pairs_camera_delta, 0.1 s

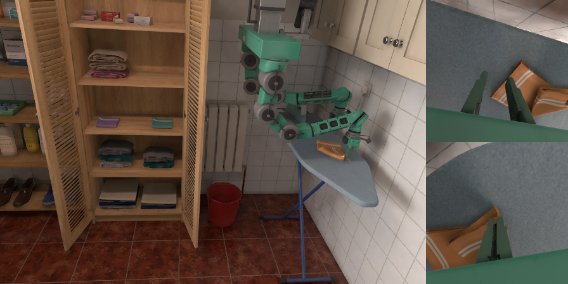R 742 90 1746, -6 89 44, -11 43 -89, 3. L 745 -57 1946, -6 89 45, 10 45 -89, 36. Base. Camera 1705, 6 -89 -44

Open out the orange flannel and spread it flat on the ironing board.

R: position x=+2 y=+4 z=+3 rotation rx=+0.0 ry=+0.2 rz=+0.0 grip=-3 | L: position x=+0 y=+0 z=+0
